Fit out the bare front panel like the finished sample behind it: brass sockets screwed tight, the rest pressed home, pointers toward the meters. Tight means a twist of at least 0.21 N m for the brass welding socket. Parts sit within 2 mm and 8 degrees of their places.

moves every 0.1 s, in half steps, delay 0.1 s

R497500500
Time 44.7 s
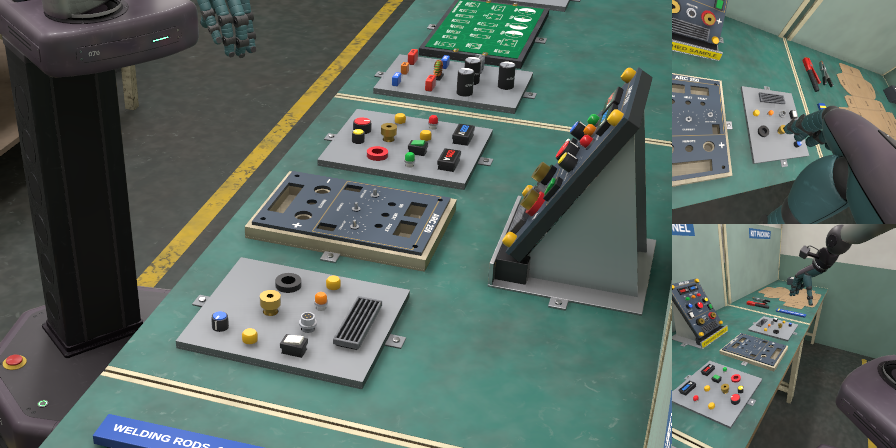C530 R459640620500600500555500417096t515488623i521606624m504606625r487607622l472604602e391547702

B503496500
B511486500
R497500497 B521474500
B527467500
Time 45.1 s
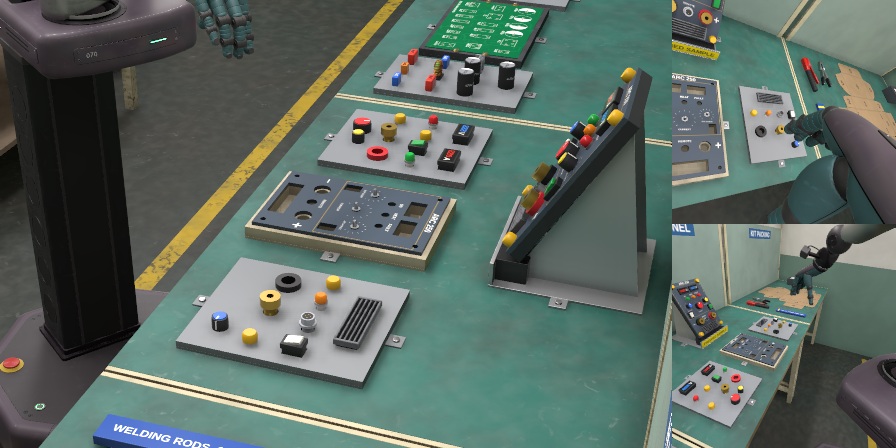C530 R456639614500600500555500417096t515488623i521606624m504606625r487607622l472604602e389547695

B526468500
B518478500
B507491500
hold
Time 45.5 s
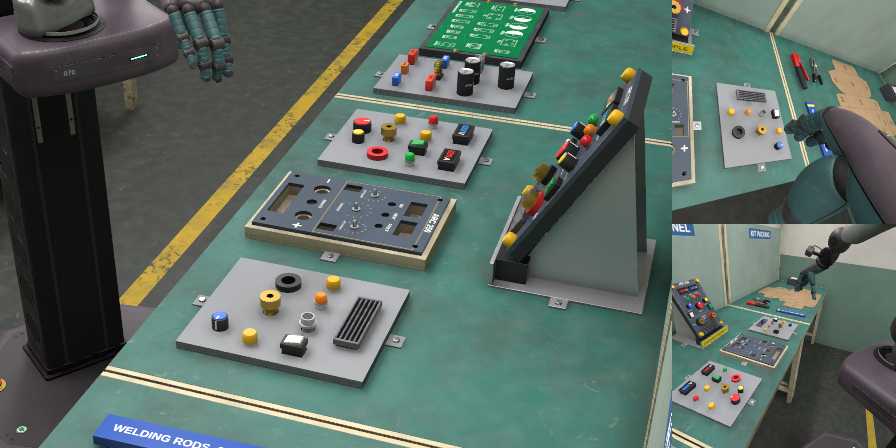C530 R452640600500600501555501417096t515488623i521606624m504606625r487607622l472604602e385547684

R502496510
hold
hold
hold
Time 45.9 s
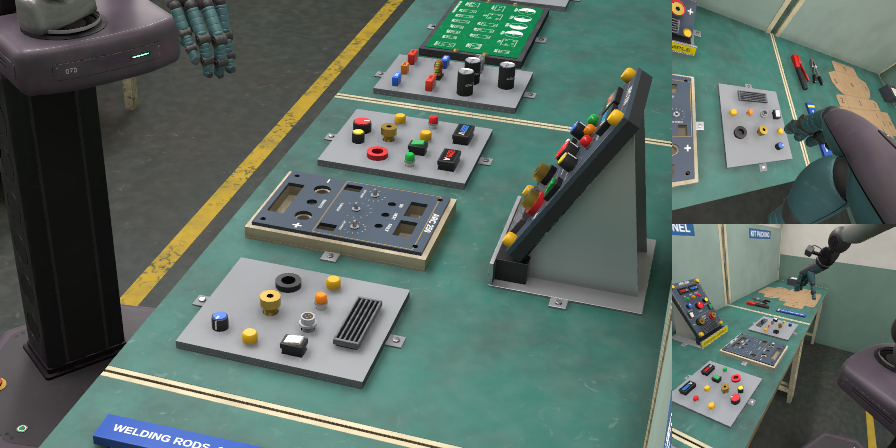C530 R453640602500600500555500417096t515488623i521606624m504606625r487607622l472604602e385547684

hold
hold
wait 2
Ri501500500r500489501l500498501
Ri502500500m501500500r500458494l502476507
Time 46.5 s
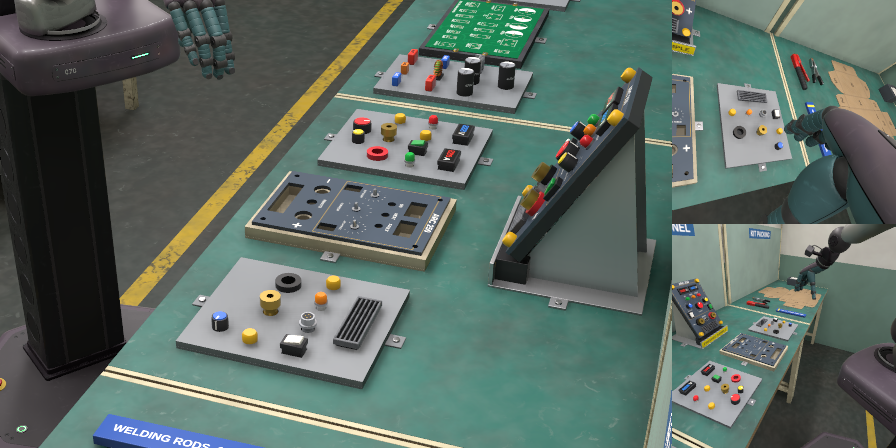C530 R453640602500600500555500417096t515488623i521606624m504606625r487604622l472604603e385547684

Ri502500500m502500500r502437467l506446496
Rm502500500r503449447l507439468
Rr502477457l505461455
Rl501489465
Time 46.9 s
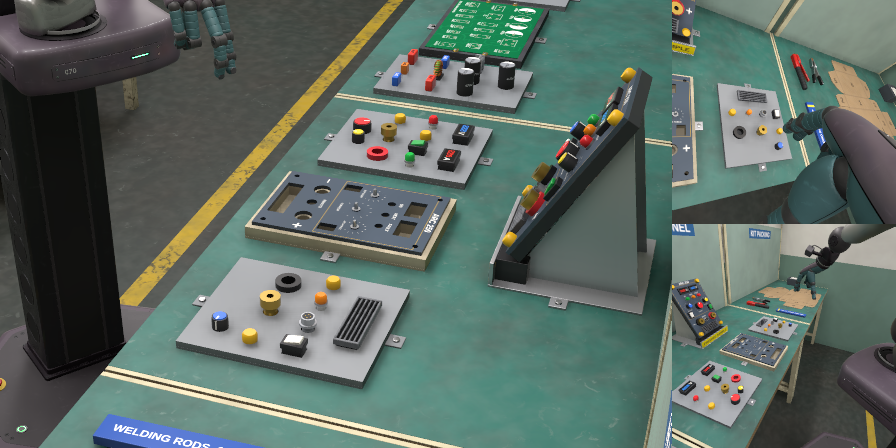C530 R453640602500600500555500417096t515488623i523606624m506606625r490540580l478541586e385547684

Rr500500496l500500486
Rr500500498l501500496
R497502500r500500498l501500498
R497512500r500500498l501500498e500512500
